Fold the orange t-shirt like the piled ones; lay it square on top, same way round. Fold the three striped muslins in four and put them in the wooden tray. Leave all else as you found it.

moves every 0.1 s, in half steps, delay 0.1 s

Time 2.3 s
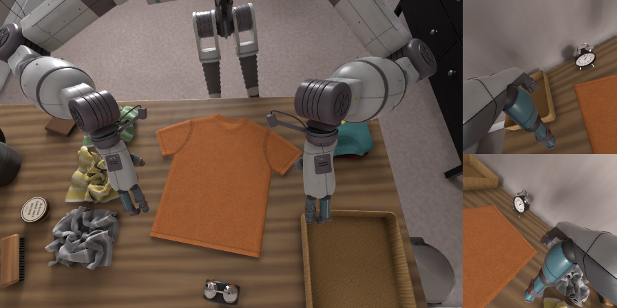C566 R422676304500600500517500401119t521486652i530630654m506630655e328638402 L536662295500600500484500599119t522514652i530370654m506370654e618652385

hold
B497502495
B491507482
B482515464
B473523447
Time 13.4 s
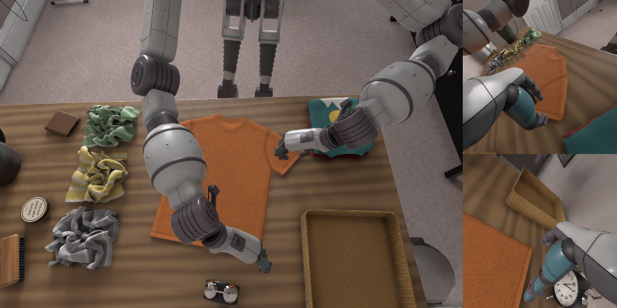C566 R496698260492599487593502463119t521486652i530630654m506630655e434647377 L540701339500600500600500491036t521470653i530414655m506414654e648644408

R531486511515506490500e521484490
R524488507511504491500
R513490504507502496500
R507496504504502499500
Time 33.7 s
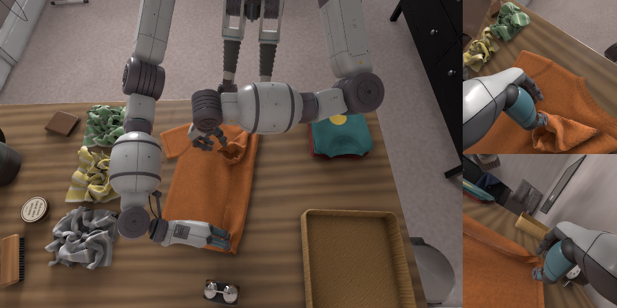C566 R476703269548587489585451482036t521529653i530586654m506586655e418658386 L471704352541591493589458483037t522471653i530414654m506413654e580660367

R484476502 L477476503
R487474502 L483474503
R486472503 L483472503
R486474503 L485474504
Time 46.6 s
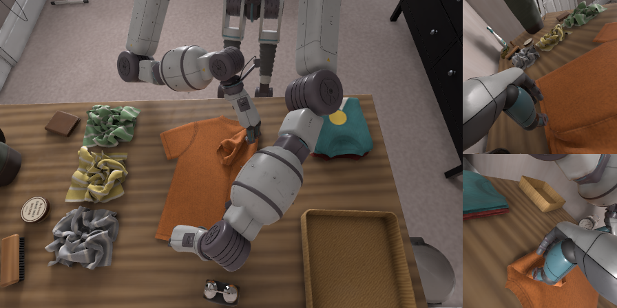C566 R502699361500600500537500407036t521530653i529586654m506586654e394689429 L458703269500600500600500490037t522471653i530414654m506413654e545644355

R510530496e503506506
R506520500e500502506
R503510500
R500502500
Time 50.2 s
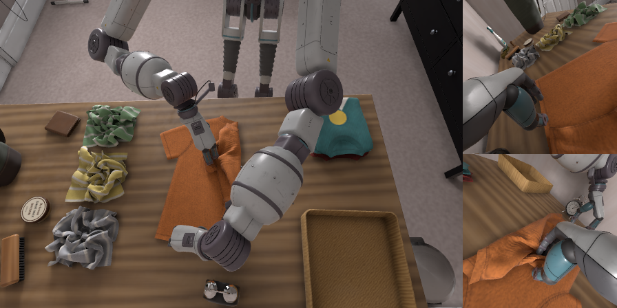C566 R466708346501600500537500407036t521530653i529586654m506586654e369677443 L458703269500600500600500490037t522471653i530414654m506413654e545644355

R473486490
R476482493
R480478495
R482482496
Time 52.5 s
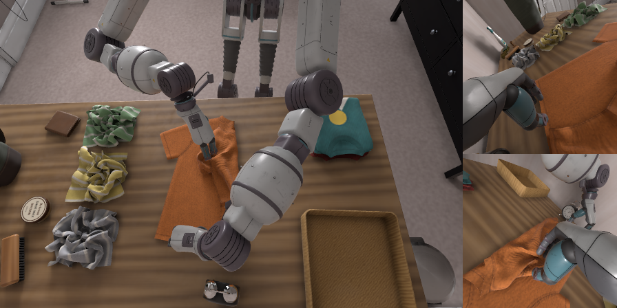C566 R467698347500600500537500407036t521530653i529586654m506586654e368673439 L458703269500600500600500490037t522471653i530414654m506413654e545644355

R516494504
R511496503
R507498501
hold
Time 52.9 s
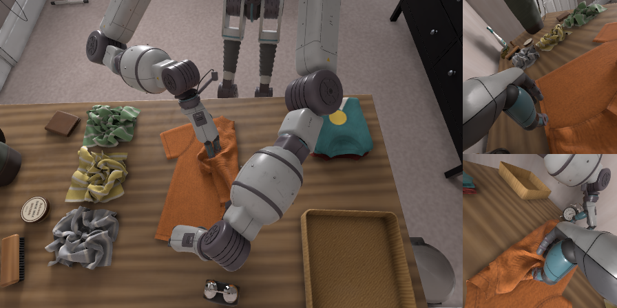C566 R470697348500600500537500407036t521530653i529586654m506586654e370674437 L458703269500600500600500490037t522471653i530414654m506413654e545644355

hold
hold
R494500503500498500500 L504494504t500504500i500496500m500496500
R492498506 L509484511
R487496510500498500500 L516474518t500503500
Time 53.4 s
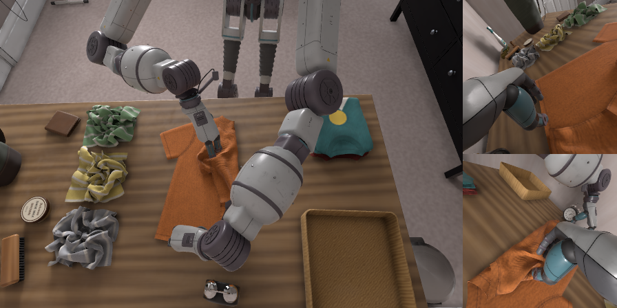C566 R470697348500600500537500407036t521530653i529586654m506586654e370674437 L458703269500600500600500490037t522471653i530414654m506413654e546644355

R485494513500496500500 L520466525
R480492517 L525462532500500500500
R476492519500496500500 L523460539
R476492519500494500500 L520464545
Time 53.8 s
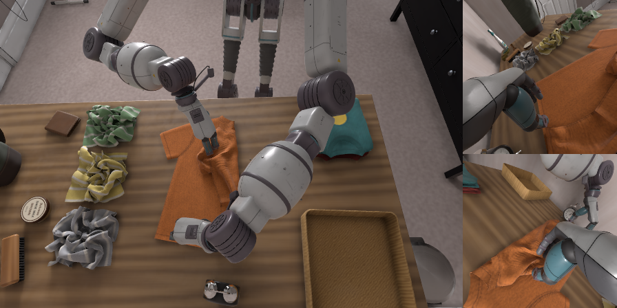C566 R467696351500600500539500408036t521530653i529586654m506586654e366673440 L462696274500600499600500491044t521474653i530410654m506409654e555646356

R476492519 L515470551e560510510
R476494519501496499500 L511480558
R476496519501496499500 L507490562
R478496520501494501500 L501496565
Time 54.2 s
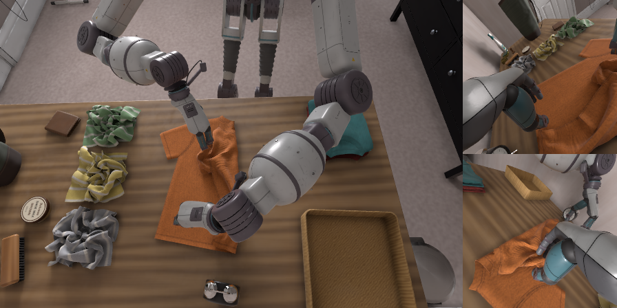C566 R462694354500600500542500409036t521530653i529586654m506586654e361669445 L465690284500600499600500491044t521474653i530410654m506409654e568649358

R478496520 L497500564
R478498520500496500500 L495502565
R478500520501496499500 L497502564
R479500522500496500500 L497502564
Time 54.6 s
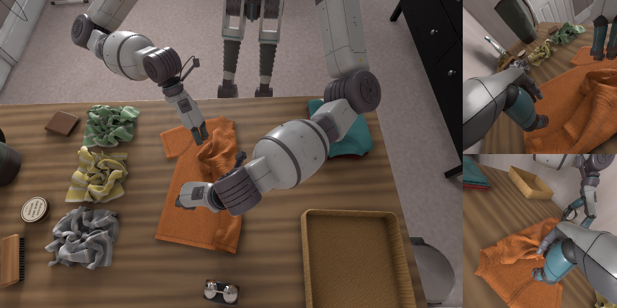C566 R458694358499600500544500410036t521530653i529586654m506586654e357666450 L465689295500600499600500491044t521474653i530410654m506409654e575654362

R481502523500496500500 L497500564
R479506524 L497502564
R479506522501496499500 L497500564e528510514
R480510520 L497502564
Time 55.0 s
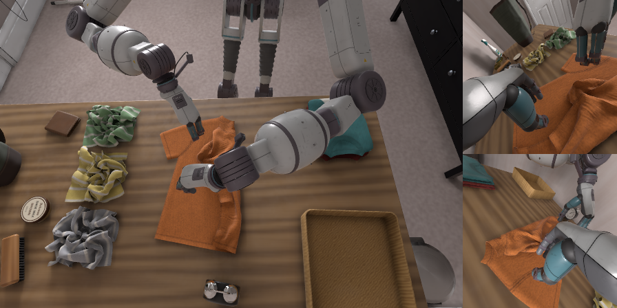C566 R453694363500600500547500412036t521530653i529586654m506586654e352663456 L465690309500600499600500491044t521474653i530410654m506409654e581658366

R483512520 L497504564
R485518521500498500500 L492506565
R486520520 L490508562
R488524519 L488512561
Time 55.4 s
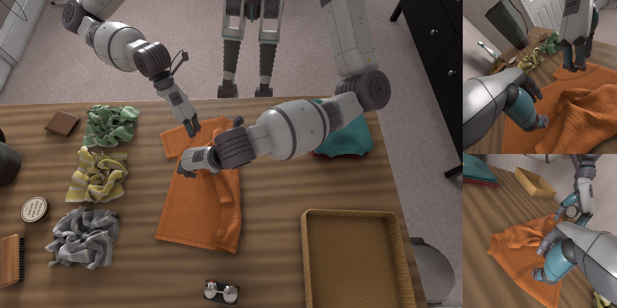C566 R450696367500600500549500413036t521530653i529586654m506586654e349660462 L464690322500600499600500491044t521474653i530410654m506409654e586660369

R489524514e492490520 L485516561
R490526510500498500500e492490517 L484520557
R490528510 L484530554
R496528507 L487540545
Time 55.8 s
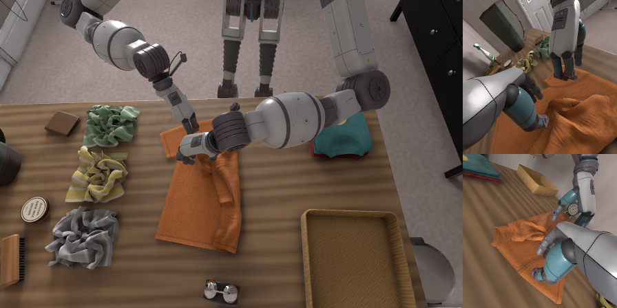C566 R447701370500600500549500413036t521530653i529586654m506586654e347658467 L461693334500600499600500491044t521474653i530410654m506409654e588664372

R497528506 L488548538
R500528503 L492552523
R499526501 L496550510
R500520500 L500540503
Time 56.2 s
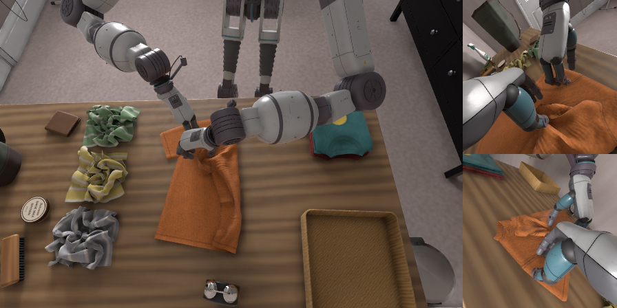C566 R447706371500600500550500413036t521530653i529586654m506586654e347659469 L459700342500600499600500491044t521474653i530410654m506409654e588669376

R500514500 L500530500
R500508500 L500516500
hold
hold
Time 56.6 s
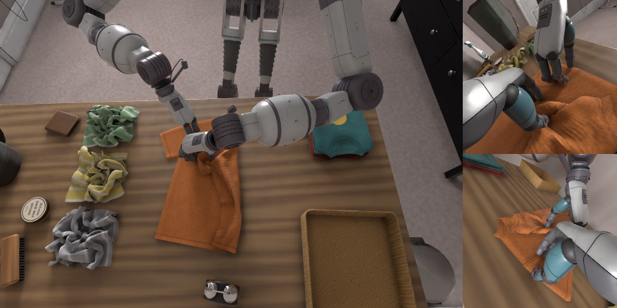C566 R447710371500600500550500413036t521530653i529585654m506586654e347660470 L459708342500600500600500491044t521474653i530410654m506409654e588672378

Ri501501500
Lt500496500i500503500m500503500
Lt500494500i500505500m500505500
Rm499500501
Lt500496500i500505500m500505500
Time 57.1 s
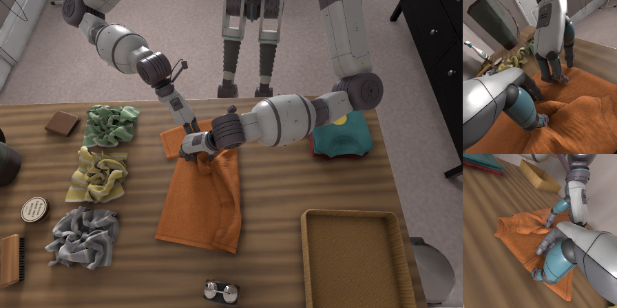C566 R447710371500600500550500413036t521530653i530586654m506586654e347660470 L459708342500600500600500491038t521471653i530413654m506412654e588672378

Ri500501501 Lt500496500i500505500m500505500
Lt500496500i500505500m500505500
Lt500496500i500505500m500505500
Rm500501500 Lt500496500i500505500m500505500
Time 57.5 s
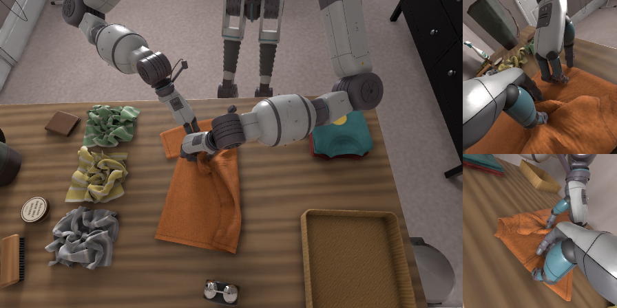C566 R447710371500600500550500413036t521530653i530586655m505586655e347660470 L459708342500600500600500491027t522466653i530419655m506418654e588672378

Lt500495500i500505500m500505500
Ri500501500 Lt500495500i500505500m500505500
Lt500495500i500505500m500505500
Lt500495500i500505500m500505500
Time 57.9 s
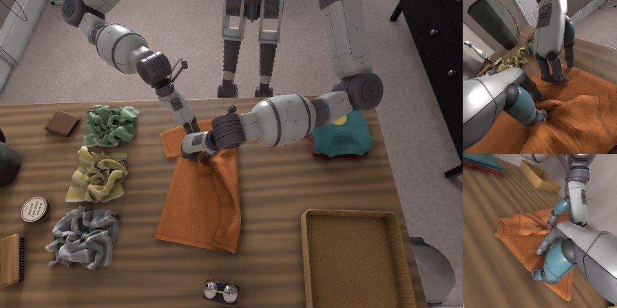C566 R447710371500600500550500413036t521530653i530586655m505586655e347660470 L459708342500600500600500491016t522462653i530425655m506425654e588672378

Lt500495500i500505500m500505500
Lt500494500i500506500m500505500
Lt500494500i500506500m500505500
Lt500493500i500507500m500505500
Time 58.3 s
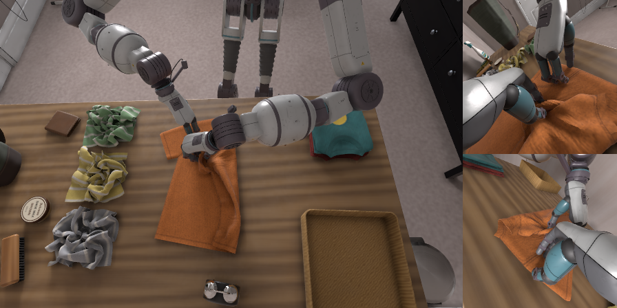C566 R447710371500600500550500413036t521530653i530586655m505586655e347660470 L459708342500600500600500491007t522457654i530430655m506430655e588672378

Lt500493499i500507499m500505500
Rm501500500 Lt500495499m500505500
Ri499501500 Lt501487496i500509497m500503498
Lt502472490i499518493m501507496
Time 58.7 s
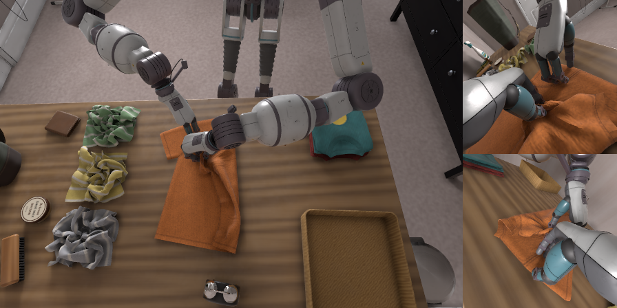C566 R447710371500600500550500413036t521530653i530586655m506586655e347660470 L459708342500600500600500491000t521455655i530434656m506436655e588672378

Ri500501499 Lt504460483i498526488m501511494
Lt505457480i498529486m501511494
hold
Rm499501500
Rt501502500m499499500
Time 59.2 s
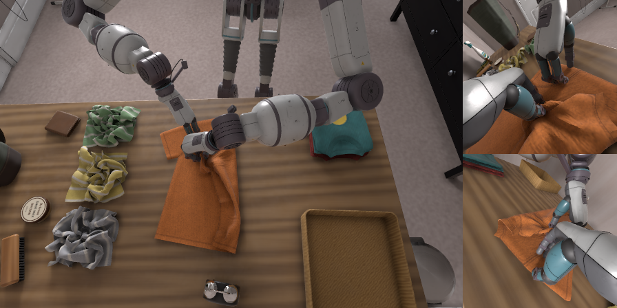C566 R447710371500600500550500413036t521530653i530587654m506586654e347660470 L459708342500600500600500491000t521453654i530434656m506439654e588672378

Rt501507499i500498500m500498499
Rt501510498i500495499m500496499
hold
Rt500503500i500498500
Rt500499501i500500501
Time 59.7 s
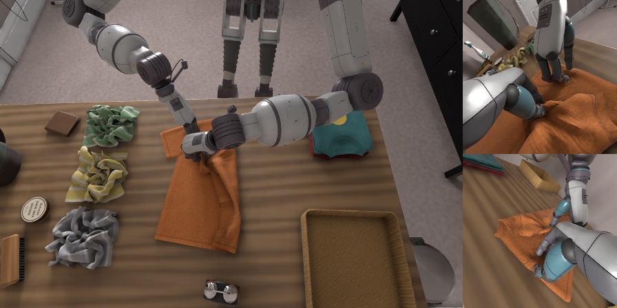C566 R447710371500600500550500413023t522539652i530583653m506583653e347660470 L459708342500600500600500491000t521453654i530434656m506439654e588672378

Rt500497501i500501501m500500501
Rm500499501
Rt500498501 L500498500
L503492500
Rt500499500 L504484501
Rm500499500 L509476503
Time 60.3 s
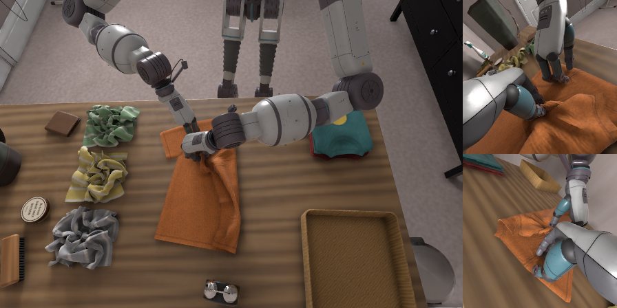C566 R447710371500600500550500413026t522536653i530583654m506582654e347660470 L459707342500600500600500491000t521453654i530434656m506439654e588671377

L511470503
L516464501501500499500
L518462501
L523462502
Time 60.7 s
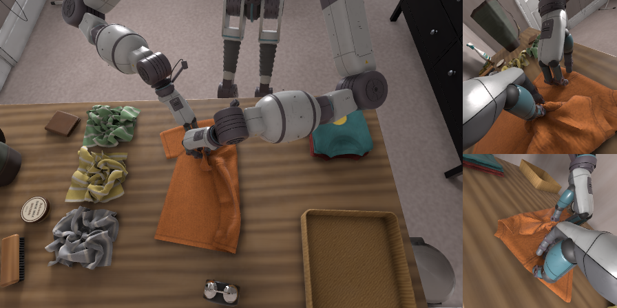C566 R447710371500600500550500413026t522535653i530583654m506581654e347660470 L462701343500600500600500491000t521453654i530434656m506439654e590669377

L525466502
L531470502e530480498
L534474500
L537476499
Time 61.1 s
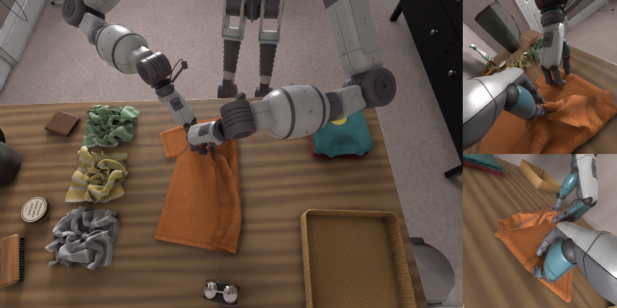C566 R447710371500600500550500413026t522535653i530583654m506581654e347660470 L467694343500600500600500491000t521453654i530434656m506439654e594666376

L535476501
L537476502
L535476504
L533480501
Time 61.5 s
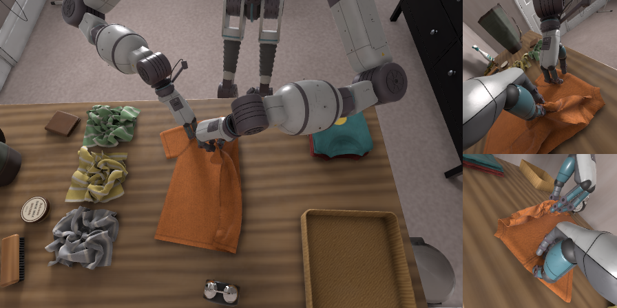C566 R447710371500600500550500413026t522535653i530583654m506581654e347660470 L474689344500600500600500491000t521453654i530434656m506439654e601663377

L528482500
L523486500
L516490501
L507496501
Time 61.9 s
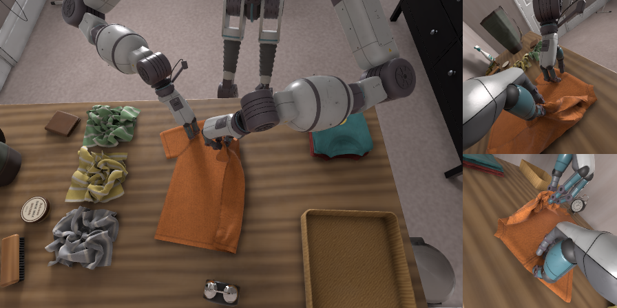C566 R447710371500600500550500413026t522535653i530583654m506581654e347660470 L480686344500600500600500491000t521453654i530434656m506439654e606661378

hold
hold
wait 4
L506502500
L514504500
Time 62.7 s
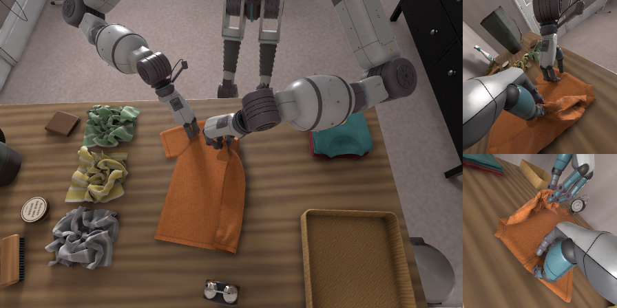C566 R447710371500600500550500413026t522535653i530583654m506581654e347660470 L481686344501600500600499491000t521453654i530434656m506439654e607660378

L525506500
L531506500
L537506499
L540508499
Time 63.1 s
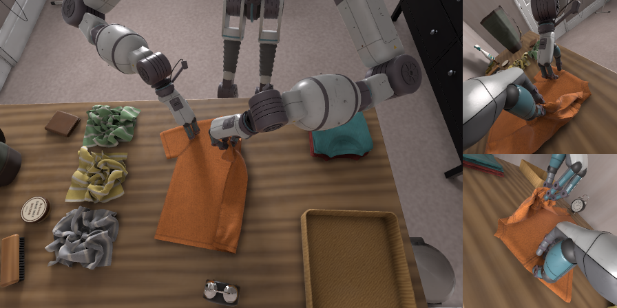C566 R447710371500600500550500413026t522535653i530583654m506581654e347660470 L486687344501600500600499491000t521453654i530434656m506439654e610660380

L542508499
L541510501501500501500
L541512501
L541514501
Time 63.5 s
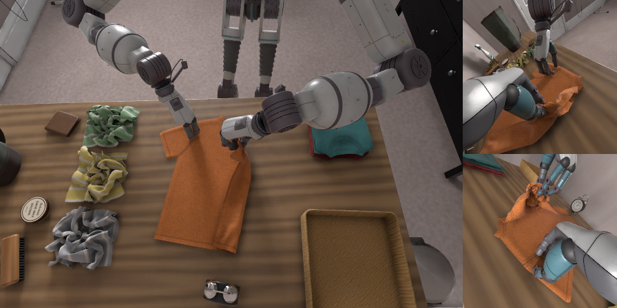C566 R447710371500600500550500413026t522535653i530583654m506581654e347660470 L494689344500600500600500491000t521453654i530434656m506439654e617659385

L541516501
L540518502
L538520501
L537522502
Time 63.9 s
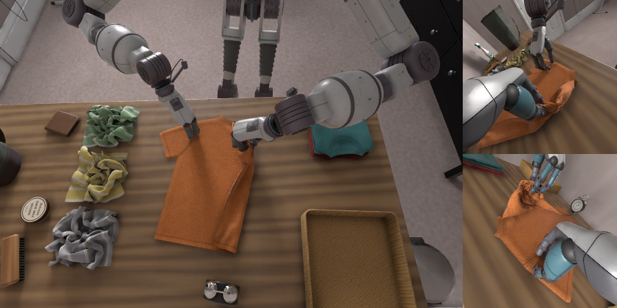C566 R447710371500600500550500413026t522535653i530583654m506581654e347660470 L502692344500600500600500491000t521453654i530434656m506439654e624658390

L537524502
L534524502
L535524501
L534524502
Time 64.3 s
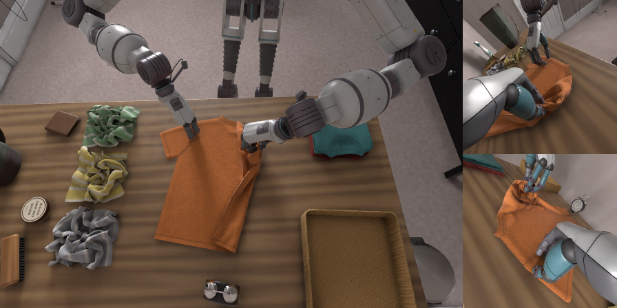C566 R447710371500600500550500413026t522535653i530583654m506581654e347660470 L509697344500600500600500491000t521453654i530434656m506439654e630657395

L537524502
L534526502e526488522
L533526501
L527522501
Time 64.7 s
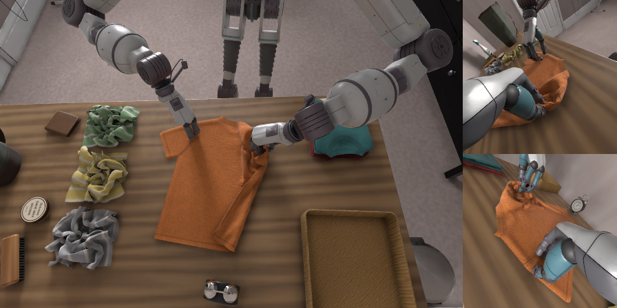C566 R447710371500600500550500413026t522535653i530583654m506581654e347660470 L516702345500600500600500491000t521453654i530434656m506439654e635656399

L523520502
L516512501
L510506498
hold
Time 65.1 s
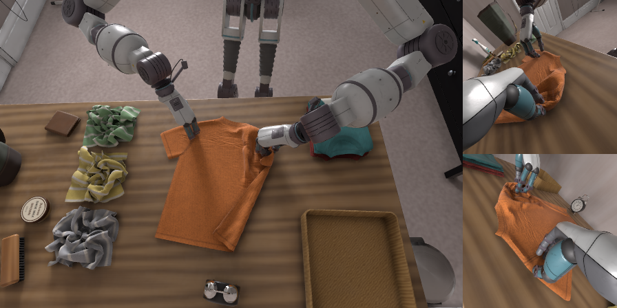C566 R447710371500600500550500413026t522535653i530583654m506581654e347660470 L520705345500600500600500491000t521453654i530434656m506439654e638654402

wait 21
Lt504466485i499523490m501505496
Lt502490495i500502498m500490500
Lt500514499i500483499m500478501
Lt500522500i500480500m500483501
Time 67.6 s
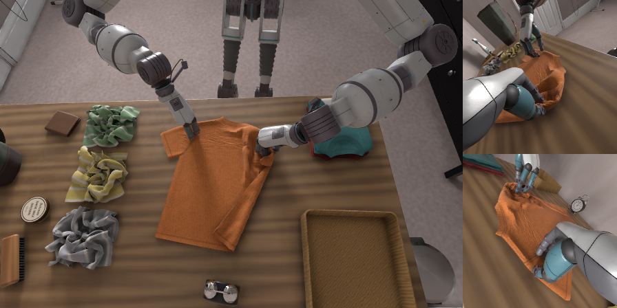C566 R447710371500600500550500413026t522535653i530583654m506581654e347660470 L520705345500600500600500491000t521451654i530433656m506436653e638654402

Lt500524500i500478498m500483501
Lt500511500i500490499m500491500
Lt500502500i500498499
hold
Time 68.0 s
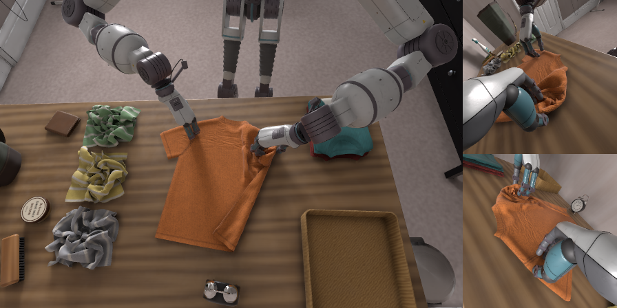C566 R447710371500600500550500413026t522535653i530583654m506581654e347660470 L520705345500600500600500491042t521474653i530410654m506413654e638654402

hold
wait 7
L500496500
L500490500
L500480500
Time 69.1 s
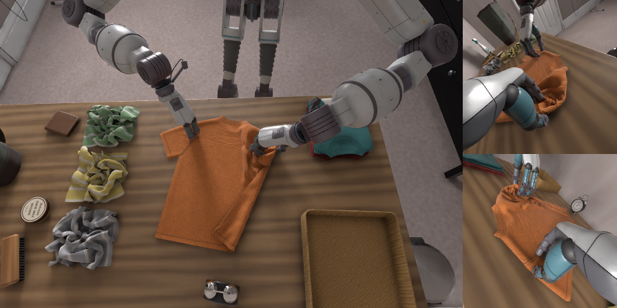C566 R447710371500600500550500413026t522535653i530583654m506581654e347660470 L520705345500600500600500491041t522473653i530411654m506412654e638654402

L500472500
L500464500
L503460500
L510460498
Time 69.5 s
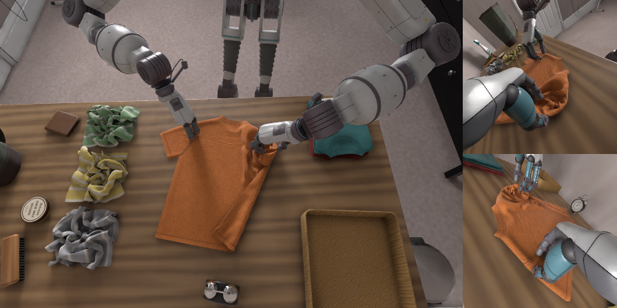C566 R447710371500600500550500413026t522535653i530583654m506581654e347660470 L520699345500600500600500491041t522473653i530411654m506411654e638653402

L518462495
L528468494
L532474495
L534480494
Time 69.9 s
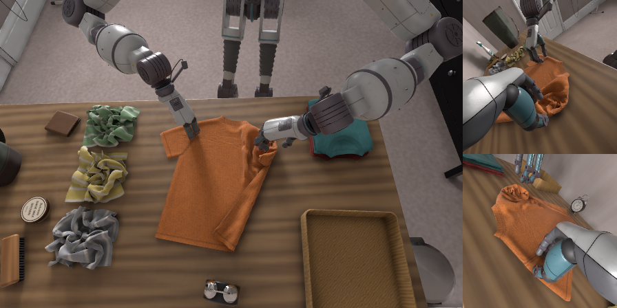C566 R447710371500600500550500413026t522535653i530583654m506581654e347660470 L524692344500600500600500491041t522473653i530411654m506411654e641649402

L531482494
L525486494
L520490497
L511494497
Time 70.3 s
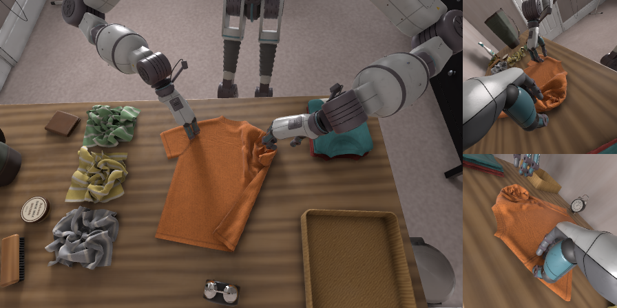C566 R447710371500600500550500413026t522535653i530583654m506581654e347660470 L530688343500600500600500491041t522473653i530411654m506411654e644645404

hold
hold
L499500501500494500500t500498500i500499500
L496502504500488500500t500495500i500503500m500504500
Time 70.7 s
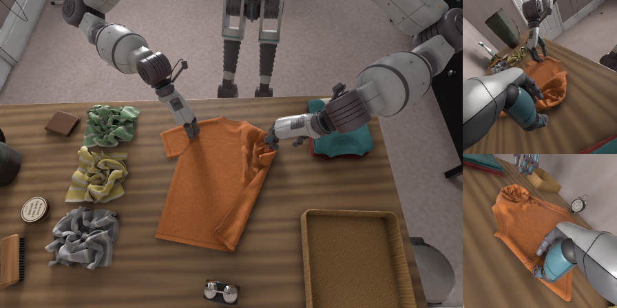C566 R447710371500600500550500413026t522535653i530583654m506581654e347660470 L531688343500600500600500491041t522473653i530411654m506411654e645645404

L492504506500482500500t500494500
L489506509500478500500t500495500i500503500m500504500
L486506509499474501500t500496500i500503500m500504500
L486508512499470501500i500503500m500504500
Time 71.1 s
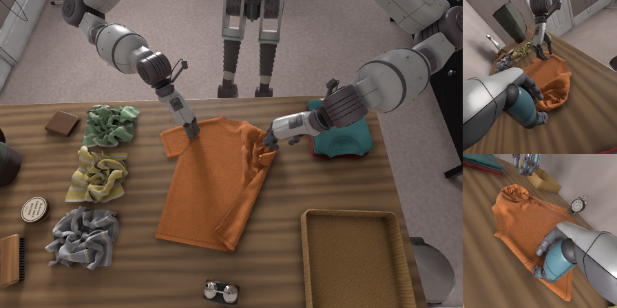C566 R447710371500600500550500413026t522535653i530583654m506581654e347660470 L530689344500600500600500504031t522466653i530415654m506416654e646644406

L485508510500470500500i500503500
L486508512500468500500i500503500e509496511
L485506510499468501500t500497499i500501500e507498510
L486506512497468500500t500492498i500503499m500502499e506502511
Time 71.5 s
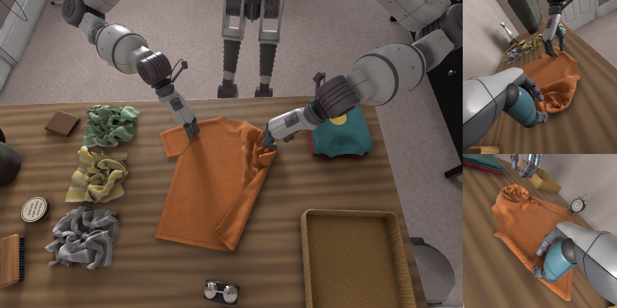C566 R447710371500600500550500413026t522535653i530583654m506581654e347660470 L527690346500600501597500526025t522465653i530418654m506419654e648644409

L483508512500470500500t499500500i500501500m500500501e500510508
L483508512500470500500t500499500i500501500m500501500
L483510512500470500500t500495499i500504500m500502500
L485508510499468499500t500503501i500500501m499500500
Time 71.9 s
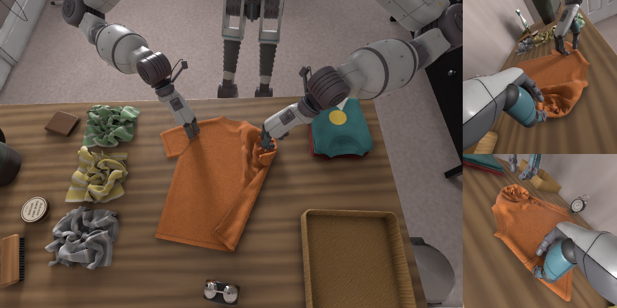C566 R447710371500600500550500413026t522535653i530583654m506581654e347660470 L523691348500600501589500546021t521461653i530420654m506420654e648645410

L485510510499468499500m500499500
L485514510499470501500
L489528509499478501500t500502500
L490540507499486499500
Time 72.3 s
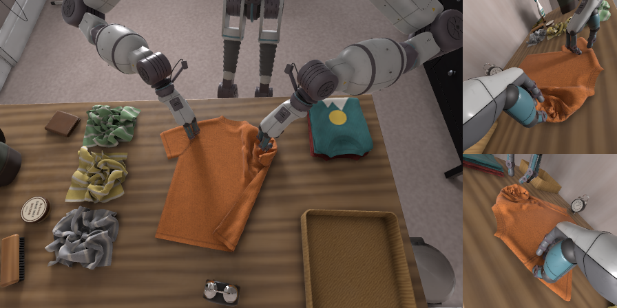C566 R447710371500600500550500413026t522535653i530583654m506581654e347660470 L521693350500600500579500562023t521464653i530420655m506420654e646650411

L496546504
L497544503
L499534501
L499524501
